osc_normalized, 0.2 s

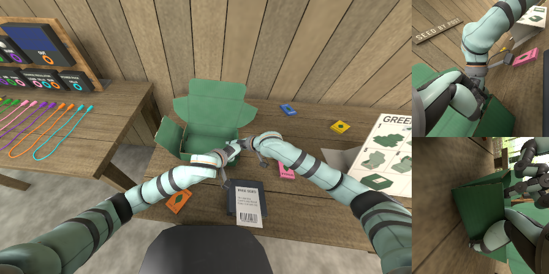R 508 -134 20, 56 -6 -83, 11 99 0, 24, tips 13 20 105, 18 58 105, 3 57 105. L 423 -121 83, 31 -33 -89, -62 64 -45, 0, tips 18 -37 68, 14 -42 105, 5 -37 62. Base. Head 0 44. Camera 146 1 558, 61 0 -79, 0 -100 0

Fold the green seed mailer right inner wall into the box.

[-0.001, 0.001, 0.006, 0.000, 0.000, 0.000, 0.39, 0.000, 0.000, 0.000, 0.000, 0.000, 0.000, 0.000, 0.000, 0.000, -0.003, 0.001, 0.004, 0.000, 0.000, 0.000, 1.00, 0.000, 0.000, 0.000, -0.003, -0.006, 0.001, 0.000, 0.000, 0.000, 0.000, 0.000, 0.000, 0.000, 0.000]
